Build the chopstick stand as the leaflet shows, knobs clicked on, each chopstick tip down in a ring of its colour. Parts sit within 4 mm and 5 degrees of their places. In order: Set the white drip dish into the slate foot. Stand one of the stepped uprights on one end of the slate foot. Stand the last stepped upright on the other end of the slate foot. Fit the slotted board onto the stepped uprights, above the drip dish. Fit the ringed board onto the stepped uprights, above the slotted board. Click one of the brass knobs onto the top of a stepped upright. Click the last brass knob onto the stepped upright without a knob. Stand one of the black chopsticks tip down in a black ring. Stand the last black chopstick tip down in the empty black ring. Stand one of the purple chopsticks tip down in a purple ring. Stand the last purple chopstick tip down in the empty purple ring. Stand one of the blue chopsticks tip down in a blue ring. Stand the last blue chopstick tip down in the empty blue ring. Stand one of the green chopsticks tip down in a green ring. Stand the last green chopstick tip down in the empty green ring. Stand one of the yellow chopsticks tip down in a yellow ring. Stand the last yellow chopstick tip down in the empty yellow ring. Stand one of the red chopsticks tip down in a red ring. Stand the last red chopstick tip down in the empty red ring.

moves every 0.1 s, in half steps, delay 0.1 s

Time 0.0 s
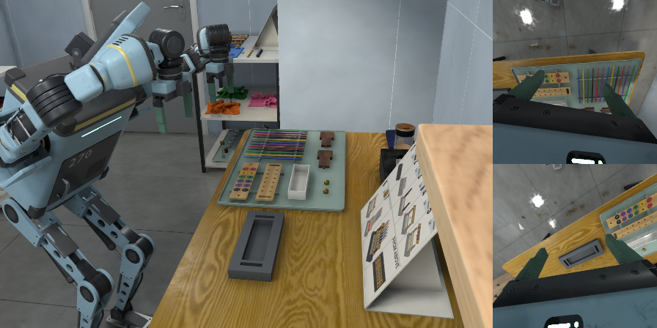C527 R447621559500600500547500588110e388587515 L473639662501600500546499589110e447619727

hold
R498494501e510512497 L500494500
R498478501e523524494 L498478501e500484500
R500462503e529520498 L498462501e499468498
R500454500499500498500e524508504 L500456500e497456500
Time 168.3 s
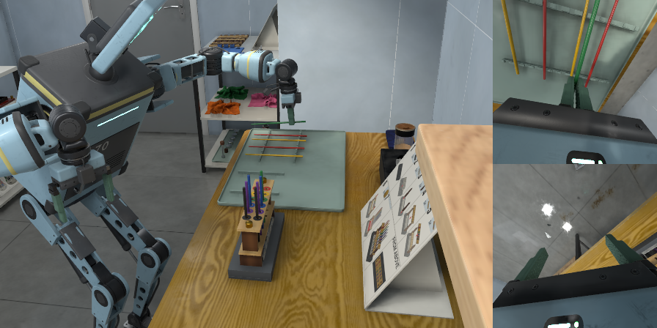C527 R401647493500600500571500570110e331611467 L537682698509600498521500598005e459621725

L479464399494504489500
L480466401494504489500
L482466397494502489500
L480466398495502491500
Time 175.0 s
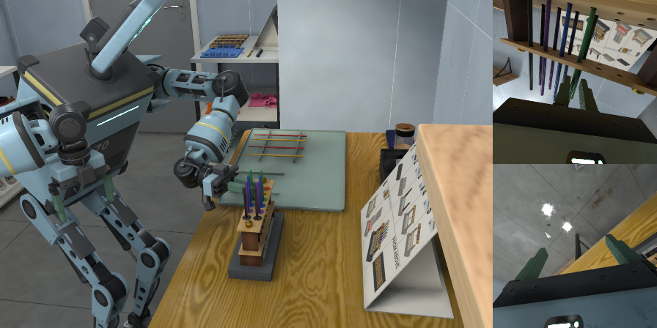C527 R401647493500600500571500570110e331611467 L499659529586499448552500586017e483618616

L474500528502500503500
L478500556504498512500e515484529
L496498578508496519500e527472556
Re500496500 L520496592511494527500e535468585
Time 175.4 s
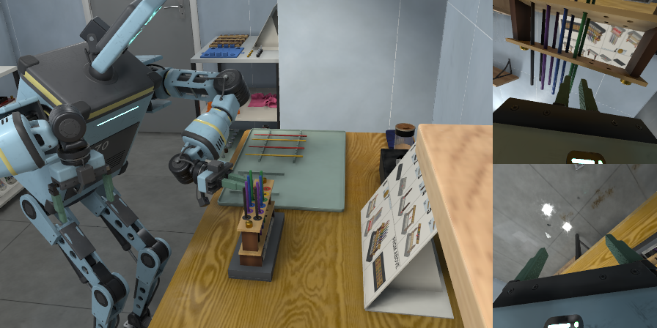C527 R401647493500600500571500570110e331612467 L494659536586503449551501586017e484616619

L540494598512492531500e535464608
L547500598513494536500e531468622
L547504598513494536500e519470626
L546504599512492534500e510470628
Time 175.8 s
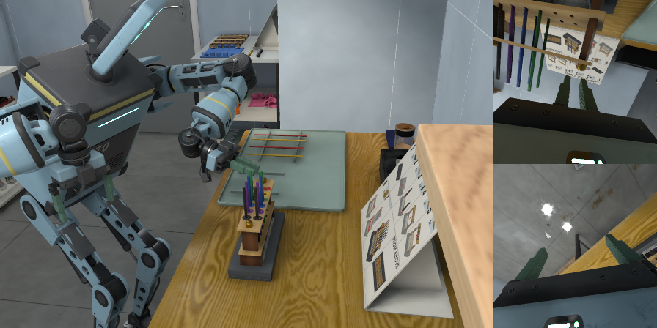C527 R401647493500600500571500570110e331612467 L501659556584527454547503588017e491610641

L543518599515492534500e500484618
L545522597513494536500e491488620
L543532596512494534500e485496612
L541540596512494534500e479502599
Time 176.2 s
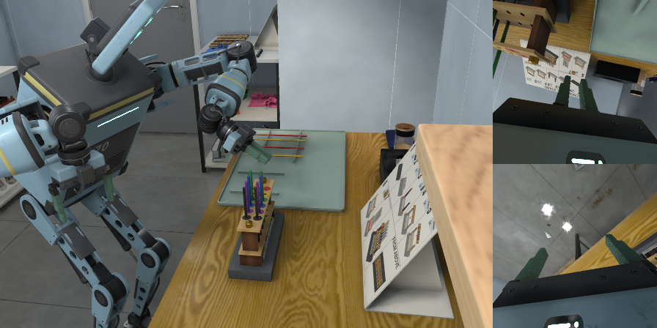C527 R401647493500600500571500570110e331611467 L511661577577552462541506591017e491605668

L535544595513494533500e476508588
L531544596513494533500e473512585
L527546598513492533500e471512579
L523544599512492534500e469526576
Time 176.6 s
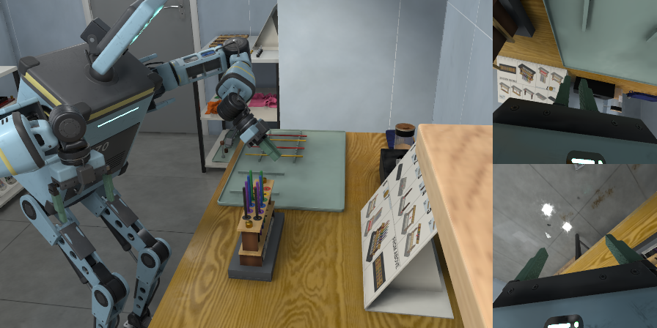C527 R401647493500600500571500570110e331611467 L519670598563572471536506593017e486607688

L519544597512494534500
L519542600513494533500
L519542600513494533500
L517540599513494533500
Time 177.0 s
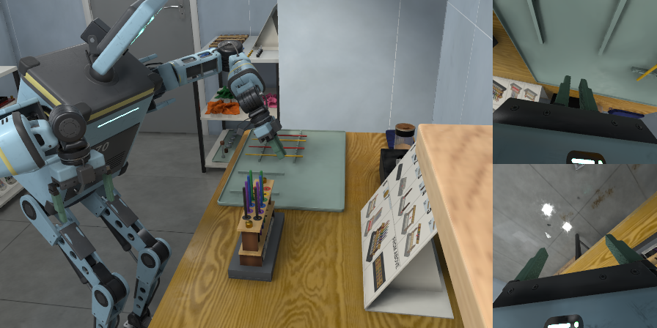C527 R401647493500600500571500570110e331612467 L523679618546586480530506595017e479612703

L516540600515494534497
L516536600513494536500e485506520
L516534597513494533500e491508515
L517528592512494528500e496512508
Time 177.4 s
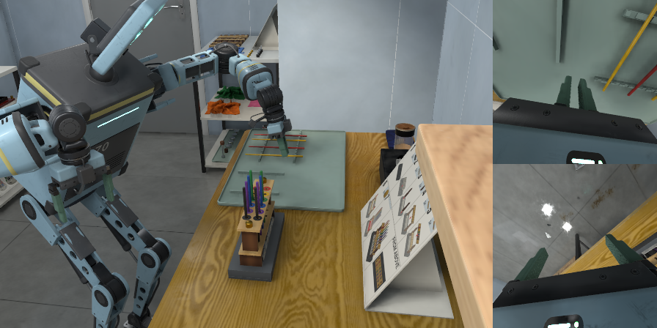C527 R401647493500600500571500570110e331612467 L527689642521598492523503597014e475615710

L513524577510496525500e500510500
L510514554507496518500e502504496
L505508532506498511500e503502495
L503504513e502502496
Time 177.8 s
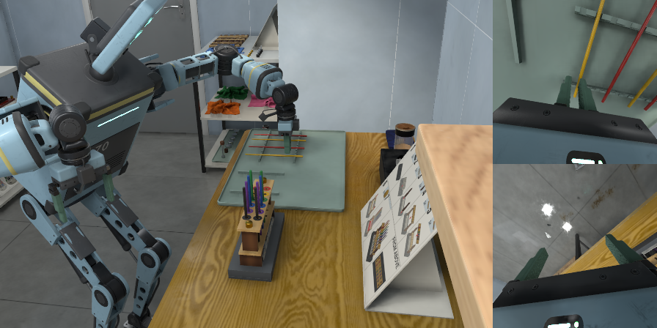C527 R401647493500600500571500570110e331611467 L530693658504600499520500598014e474617710

hold
L500500500
hold
L500504500
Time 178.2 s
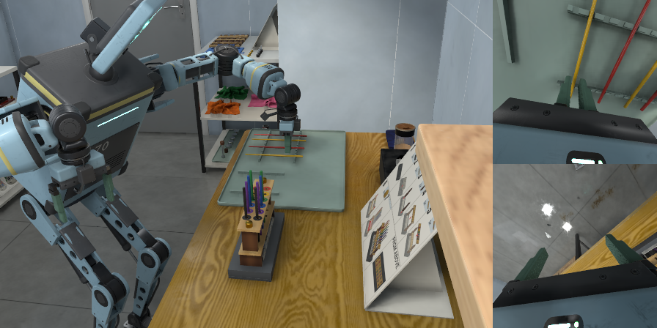C527 R401647493500600500571500570110e331611467 L530694661501600501519499598014e475617710

L500514500
L500524500
L500528500
L500526500
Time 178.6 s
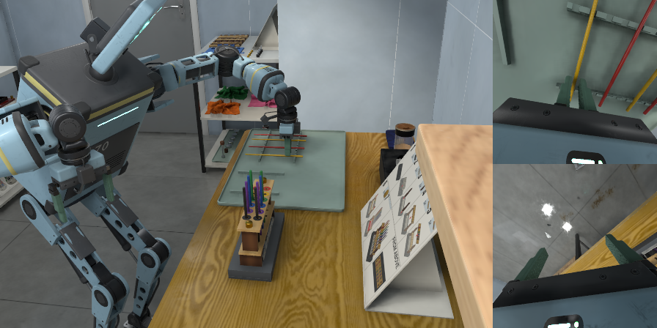C527 R401647493500600500571500570110e331611467 L530698661501600501519499598014e475618710

L500518500
L501510502
hold
L500500500
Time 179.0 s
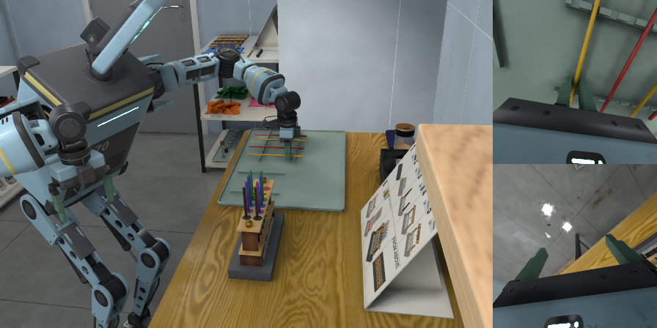C527 R401647493500600500571500570110e331611467 L530701661501600501519499598014e476619709

hold
hold
L500500500500498500485
hold
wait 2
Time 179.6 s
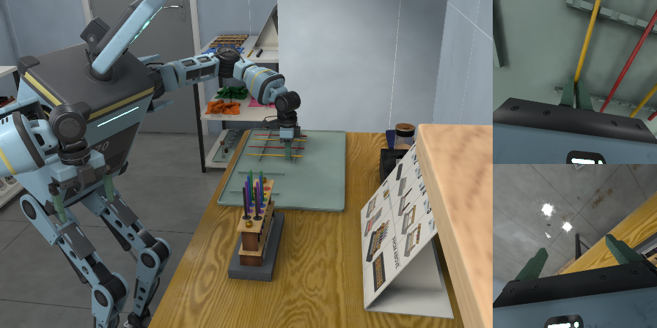C527 R401647493500600500571500570110e331611467 L530701661501600501519499598006e476619709

L500492500
L500476500
L499456493499502498500
L494438477497502493500
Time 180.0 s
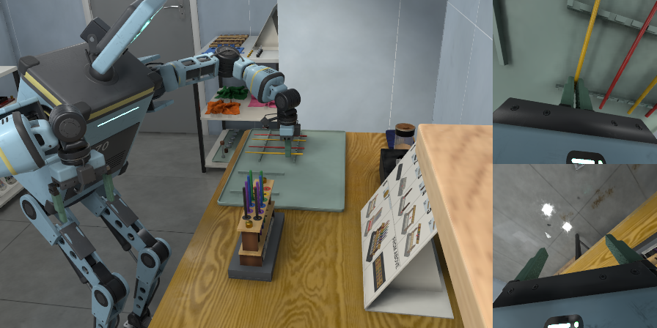C527 R401647493500600500571500570110e331611467 L530698661501600501519499598005e475619709

L492426455494504487500
L488428433493506478500
L486434419490506472500e497482500
L487436410489506470500e502478496
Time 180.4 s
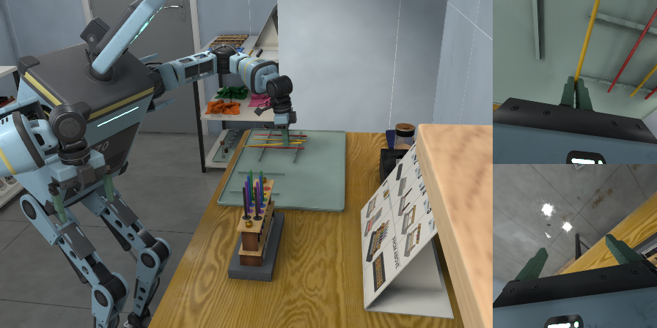C527 R401647493500600500571500570110e331611467 L528683649514599496522501598005e473616712

L486436409486506470500e509478485
L486438409486506470500
L485438407488506469500
L485438407488506469500
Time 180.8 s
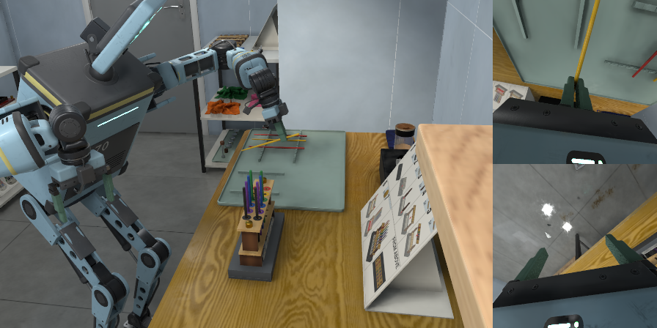C527 R401647493500600500571500570110e331611467 L526669629536592486527504596005e475612709

L486436409488506469500
L484436410488506469500
L485434407488506469500e524464447
L485434407488506469500e524460440
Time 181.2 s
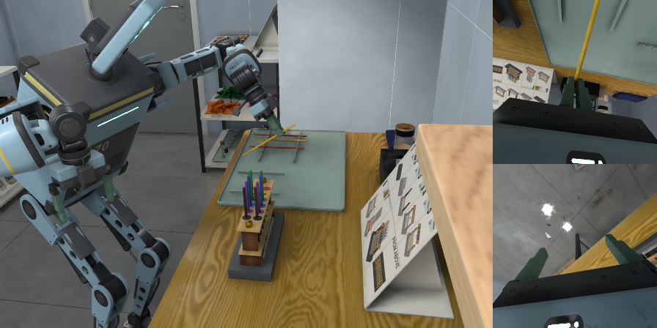C527 R401647493500600500571500570110e331611467 L522655609555580476532506594005e480607701

L485434407488506469500
L483434408488506469500
L483434408487506467500
L483432408487506467500e514468425
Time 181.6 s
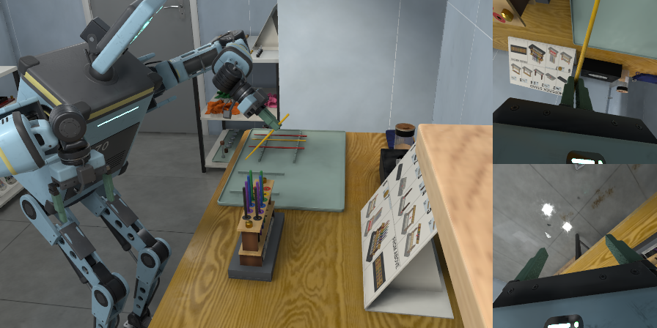C527 R401647493500600500571500570110e331611467 L519642591569565468537506593005e485599687

L483434408488506469500e510468420
L482432407488506469500e507472415
L482438407487506467500e503476413
L481442405488506466500e499480409
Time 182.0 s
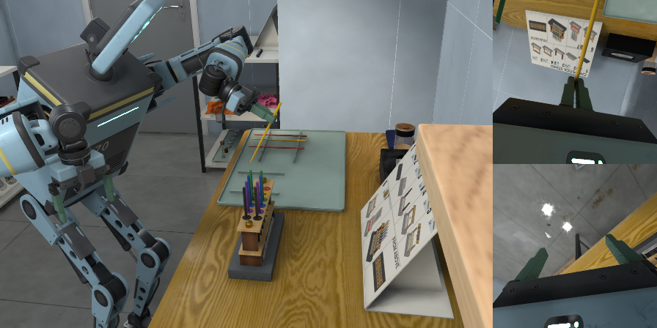C527 R401647493500600500571500570110e331611467 L515626569581541458544505590005e488593669

L478456402487506464500e498490404
L479476399487508464500e495502401
L479498404487508467500e493516401
L481516415489506470500e493530408
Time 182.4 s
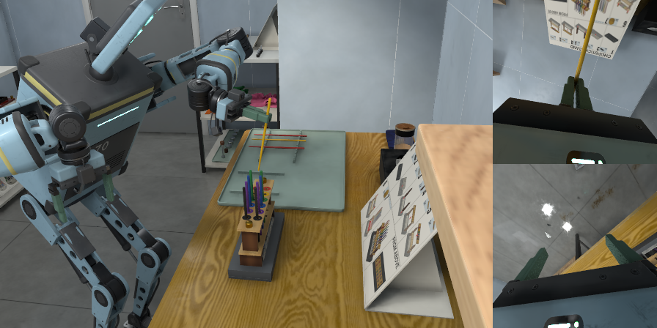C527 R401647493500600500571500570110e331611467 L510618550586518452548502587005e487590648

L483524437491504476500e494532428
L490526465494502487500e495524455
L496520485498502494500
L499510496
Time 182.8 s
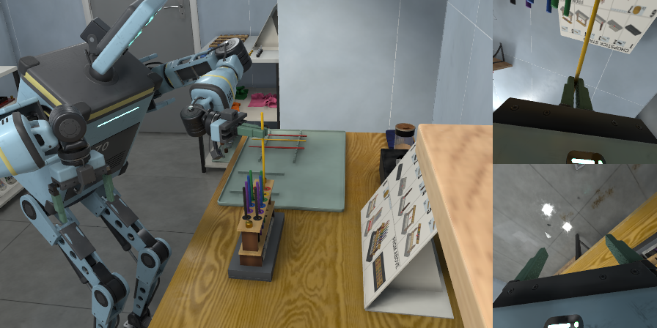C527 R401647493500600500571500570110e331612467 L507623536586500449551500586005e486596633

hold
hold
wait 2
L503504500
L503506500
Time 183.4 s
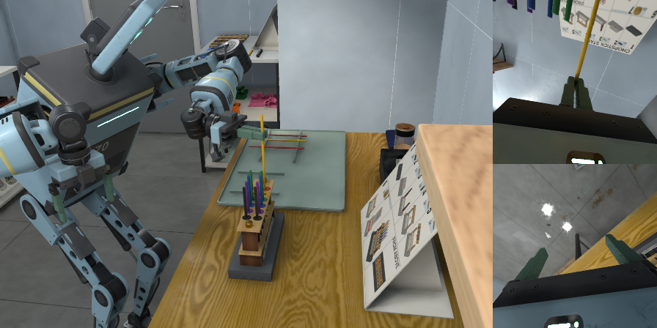C527 R401647493500600500571500570110e331612467 L507624535585500448552499585005e486597632

L502508499
L500510500
L500516500
L500526500
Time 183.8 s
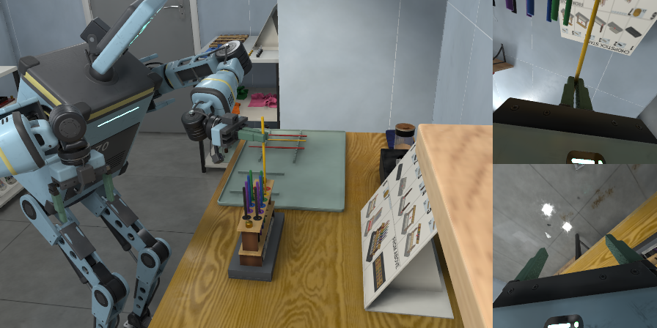C527 R401647493500600500571500570110e331612467 L507625535585500448552500585005e486598632

L500538500e501518489
L500548500e502526486
L502552499e503530488
L503556500e503534488
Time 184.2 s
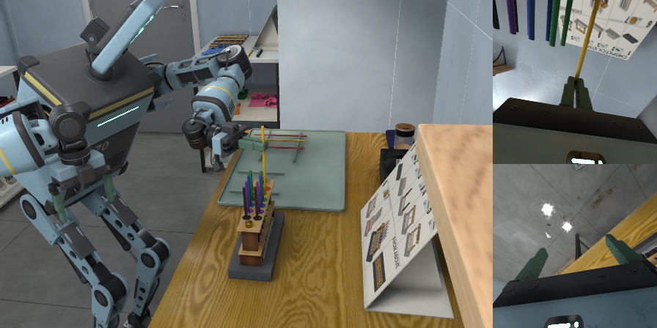C527 R401647493500600500571500570110e331611467 L507631535585499448552499585005e487602630

L501550502e501526489
L500546500
L500548500
L501556502
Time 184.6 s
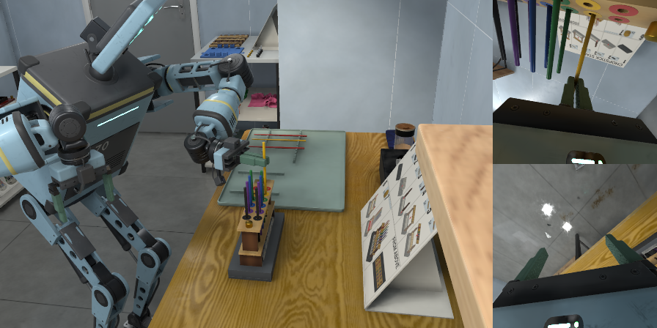C527 R401647493500600500571500570110e331611467 L507644535585500448552500585005e487608628

L501556502500498500500e498536484
L500550500e497528487
L500538500e498524491
L500528500e499516496
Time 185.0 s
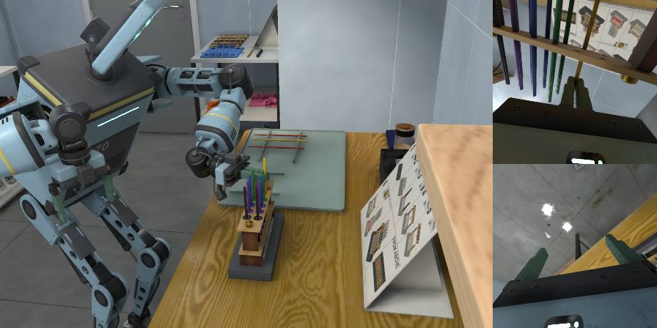C527 R401647493500600500571500570110e331612467 L507655535586500449551500586005e487616625

L500514500
L502504499
hold
hold
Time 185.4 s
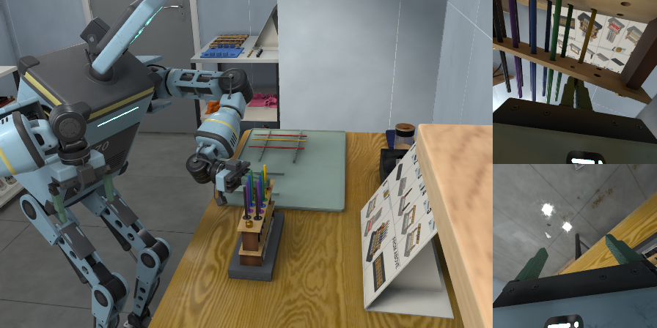C527 R401647493500600500571500570110e331611467 L507659535586500449551500586005e487618624

hold
hold
hold
L500500500500500500512
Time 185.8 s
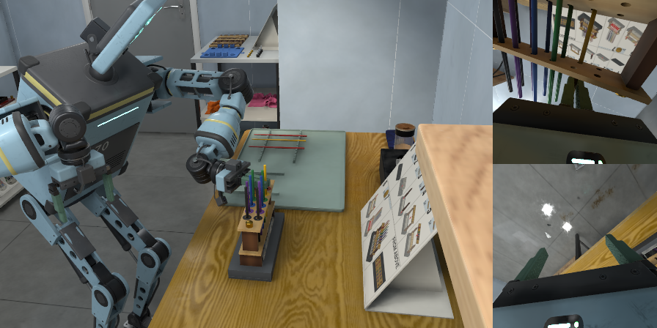C527 R401647493500600500571500570110e331611467 L507659535586500449551500586005e487618624

hold
hold
hold
L498500501
L488500507
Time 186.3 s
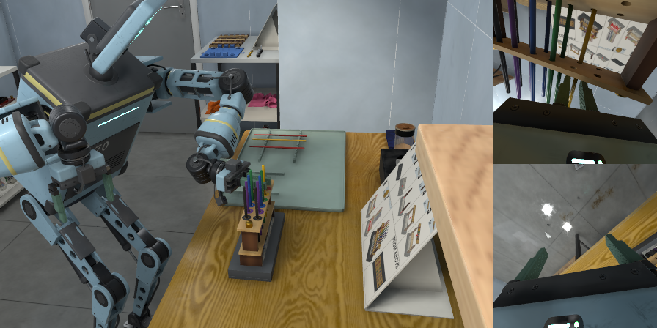C527 R401647493500600500571500570110e331611467 L507659535586500449551500586017e487618624

L477500519
L472496542502500506500e509486524
L477490567506498513500e516472546
L503490587509494524500e523466577
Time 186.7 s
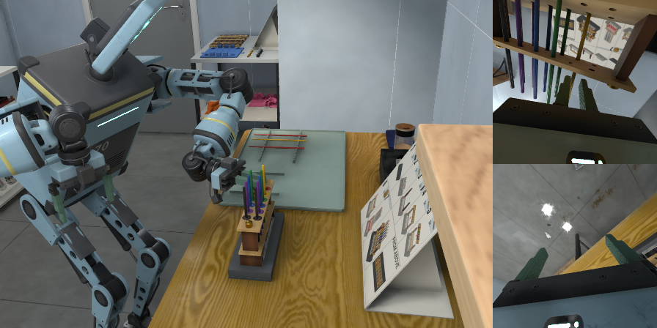C527 R401647493500600500571500570110e331611467 L503659540586502448552500586017e488617627

L529496597512494531500e525468608
L543504602512494534500e519468620
Re500500500 L542518604513494536500e511474622
L541526603513494536500e501482622
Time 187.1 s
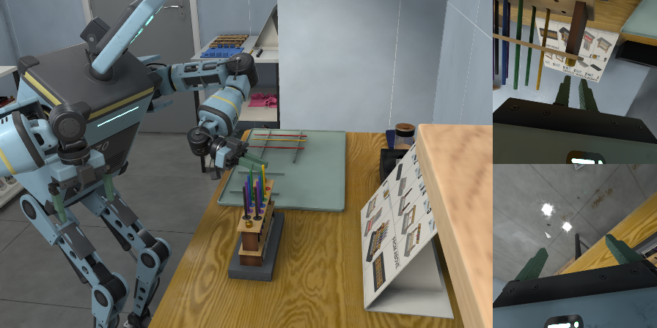C527 R401647493500600500571500570110e331611467 L507658560585523453548503588017e492610648

L541528600513492533500e493486616
L541532600515492534500e485490612
L539534600513494536500e477492608
L539530600512494534500
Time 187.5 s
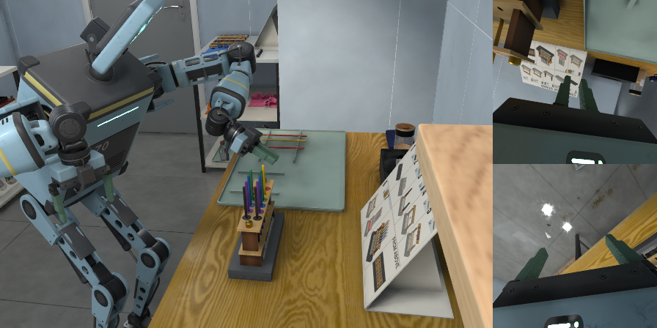C527 R401647493500600500571500570110e331612467 L516664582578549461542505591017e491607673

L537532601512494534500e467518600
L534532603513494533500
L531530603512494531500
L527530604511494530500e461522570
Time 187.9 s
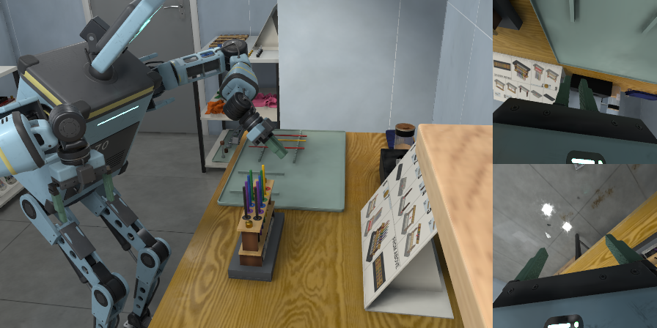C527 R401647493500600500571500570110e331611467 L524671604565570470536507593017e484609695

L524530604511494530500e462526561
L520530605512496528500e462522556
L518528606511496527497e462514548
L515528606510496525497
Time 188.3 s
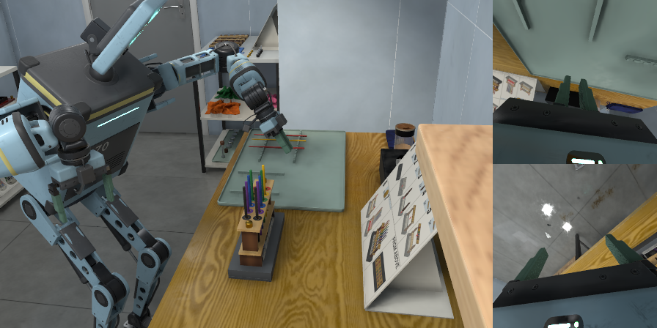C527 R401647493500600500571500570110e331612467 L530678627549585479531506595017e475614709

L512528605509496524500
L511526607509494524500
L511526607510494522500
L511526607510496522500
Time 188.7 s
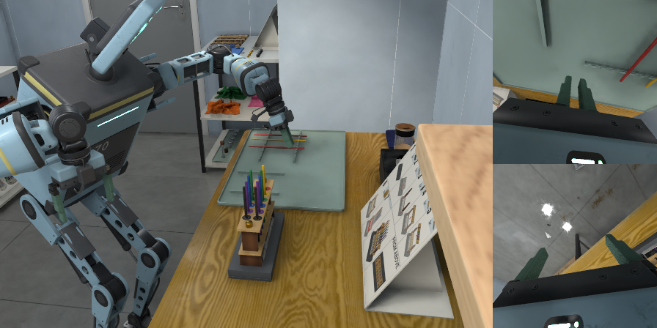C527 R401647493500600500571500570110e331612467 L533683650533593487526505596014e467618718

L509526608509496524500
L509526608509496524500
L511526607510496522500
L510522599509496521500
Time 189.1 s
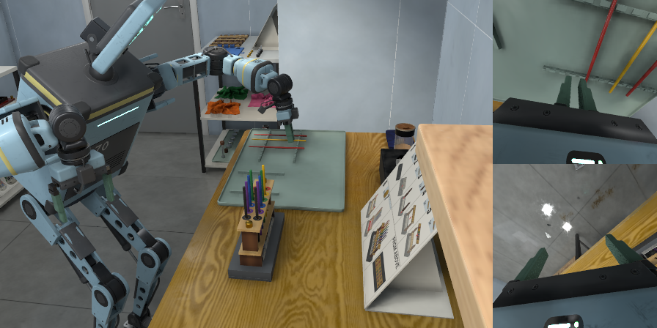C527 R401647493500600500571500570110e331612467 L535689674516598494522502597014e464620721

L508520591508496519500
L507514569507496515500
L505510547505498509500
L503504523
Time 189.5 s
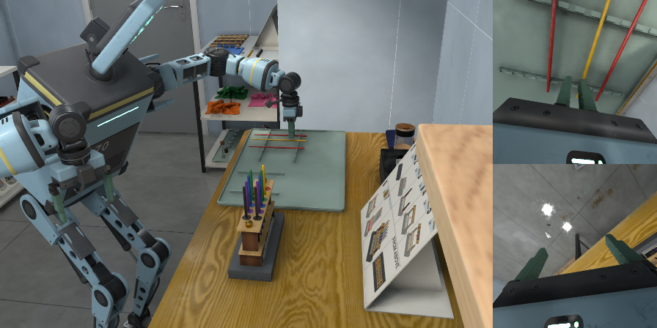C527 R401647493500600500571500570110e331612467 L536693693502600500519500598014e465621720

L502502509503500500500
hold
hold
L500510500
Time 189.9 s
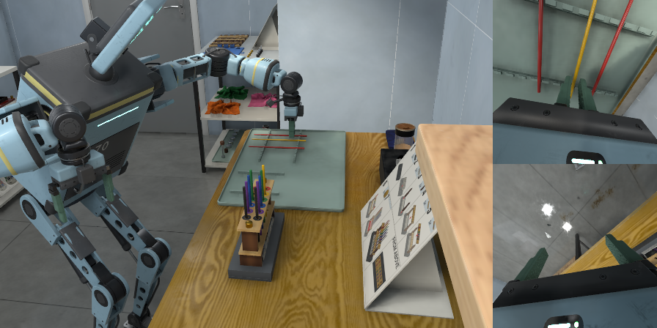C527 R401647493500600500571500570110e331612467 L537694697500600501519499598014e465621720

L500522500
L500528500
L500528500
L502520499
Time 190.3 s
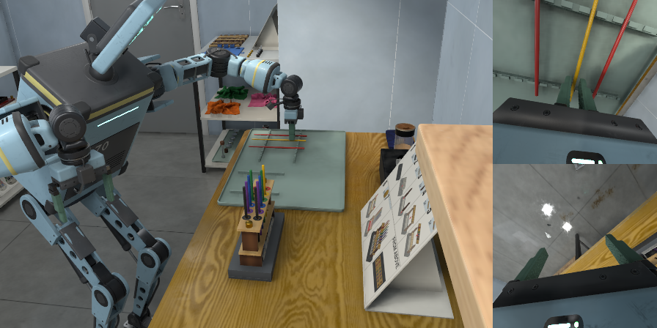C527 R401647493500600500571500570110e331612467 L537698697500600502519498598014e466621719

L500512500
L500506500
hold
hold
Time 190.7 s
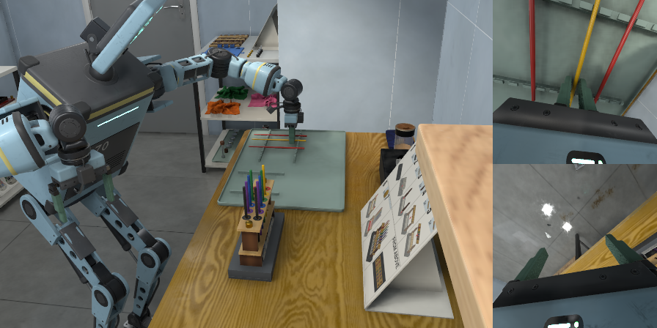C527 R401647493500600500571500570110e331612467 L537701697500600502519498598014e467622719

L500500500500500500485
hold
hold
hold
L500496500
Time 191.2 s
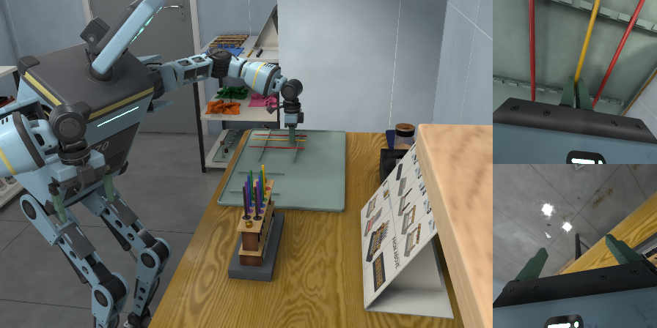C527 R401647493500600500571500570110e331612467 L537701697500600502519498598006e467622719

L500482500
L499464496
L495444478498500497500
L492430455497502493500
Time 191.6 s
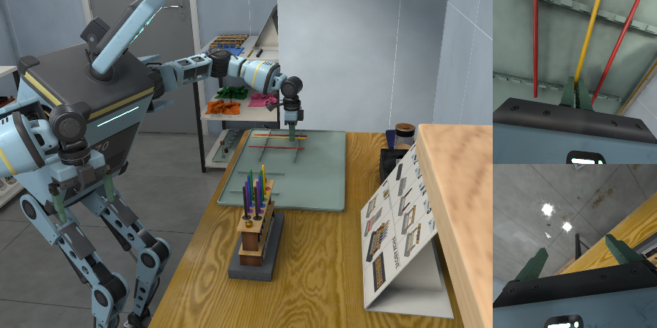C527 R401647493500600500571500570110e331612467 L537697696501600501519498598005e466621720

L489432429496504488500
L487442410495504484500
L487448400493502482500
L487450398491504482500
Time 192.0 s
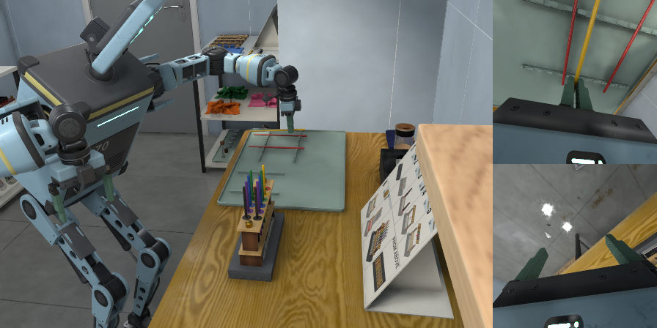C527 R401647493500600500571500570110e331612467 L535685685508600499521500598005e463620722

L486452396491504482500
Re498500501 L484452397493504482500e516480485
L486452399493504482500e521478478
L487450398492504481500e526476472
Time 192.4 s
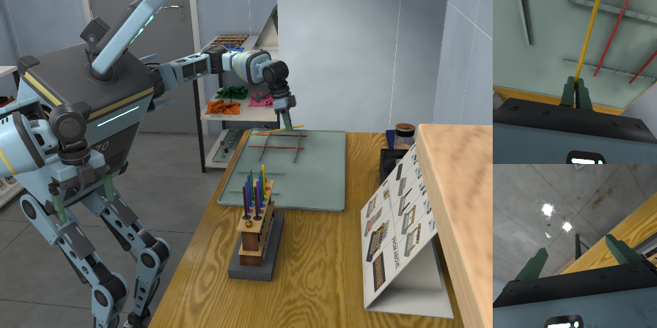C527 R401647493500600500571500570110e331612467 L532673660523597492524502597005e465618720

L486452399492504481500e528476470
L486450399492504481500e529472466
L484452397492504481500e533470458
L483450396491504479500
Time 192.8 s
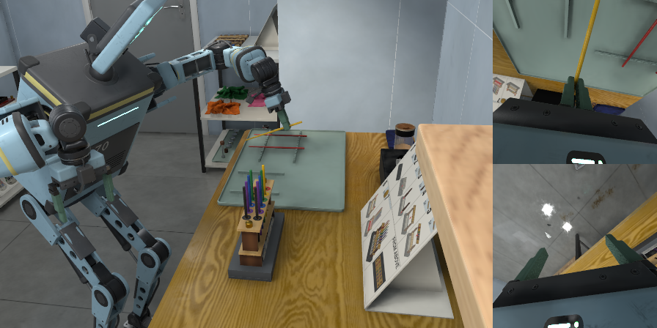C527 R401647493500600500571500570110e331612467 L529662637537592486527504596005e471612713

L482448397490506475500
L480448401489506473500
L478450402489506473500e528466445
L477450401488506472500e527464438
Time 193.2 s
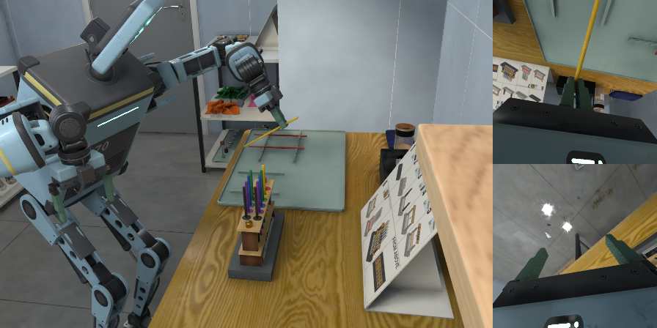C527 R401647493500600500571500570110e331612467 L525651615552582478531506595005e478606703

L474448398488506469500e528468432
L471446400487506467500e526472423
L470446401487506464500e522468418
L470446401487506464500e518468414
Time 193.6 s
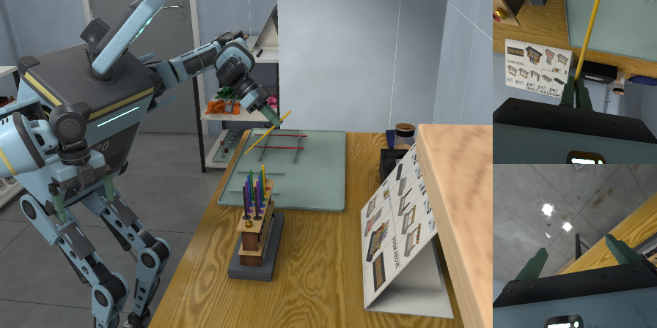C527 R401647493500600500571500570110e331612467 L519639593568566468537507593005e484599688

L470446401487506464500e516474411
L469448400487506464500e512478406
L467454398486508463500e506482398
L464462398486508463500e502490396
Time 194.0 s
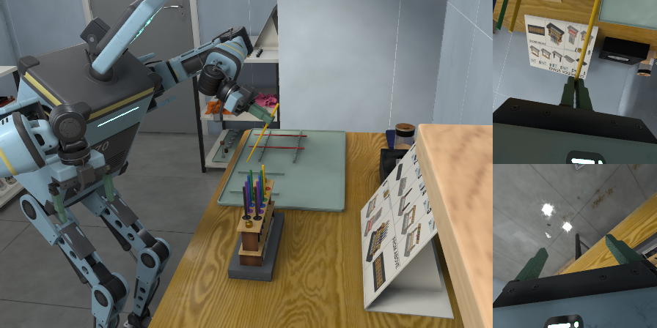C527 R401647493500600500571500570110e332612467 L512628571580543459543505590005e488593668

L464472398486506463500e498498392
L466484399485506466500e491506389
L468494408487506467500e487510400
L472502423490506472500e485518414
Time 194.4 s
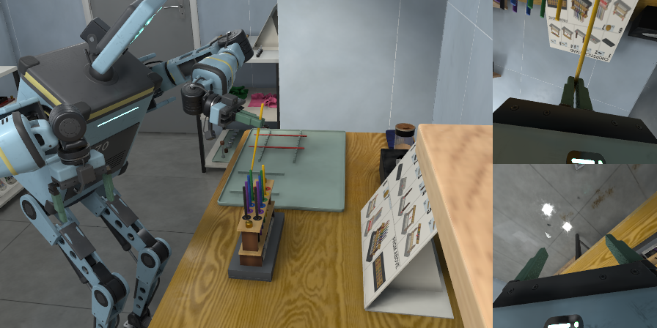C527 R401647493500600500571500570110e332612467 L506622552586519452548503588005e487592644

L479508448492504481500e489516442
L489516473497502490500
hold
hold
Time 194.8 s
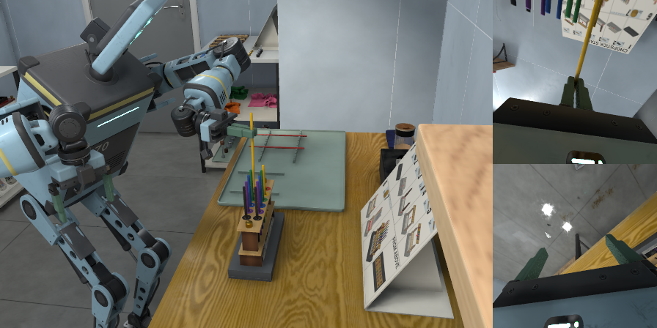C527 R401647493500600500571500570110e332612467 L500623537586500449551500586005e485595631

L500500500
hold
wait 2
L502504499
L502506499
